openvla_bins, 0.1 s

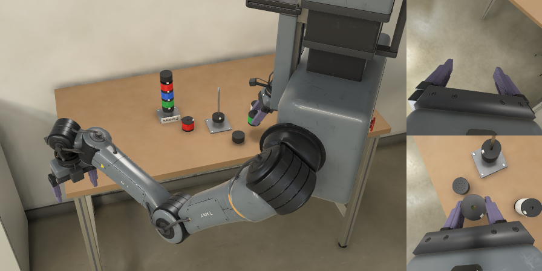R 199 -71 2032, -46 68 57, -4 -66 75, 49. L -352 147 1447, -3 70 71, 83 -38 41, 94. Base. Camera 2198, -1 -75 -66

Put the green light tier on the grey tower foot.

125 122 125 128 139 137 105 128 128 128 128 128 128 255 128 128 128
